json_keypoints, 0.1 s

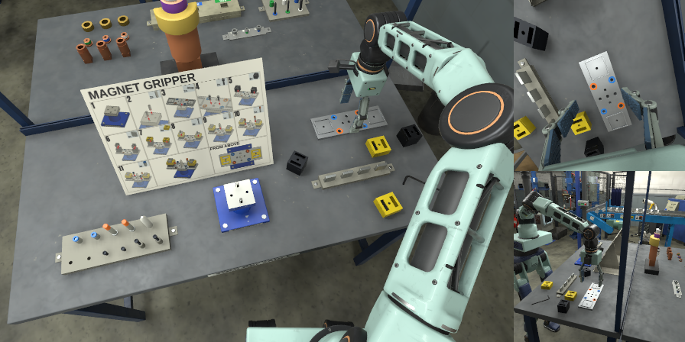R 657 -113 79, -1 1 -100, 99 14 -1, 96. Base. Camera 87 145 824, 46 1 -89, 1 -100 0
{"arm": {"points": [659.1, -113.9, 199.0, 600.0, -121.0, 79.8, 714.8, -105.0, 78.3]}, "base": [0.0, 0.0, 0.000]}

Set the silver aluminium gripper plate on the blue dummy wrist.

{"arm": {"points": [674.7, -128.3, 174.8, 617.8, -141.6, 55.1, 730.6, -115.4, 54.6]}}
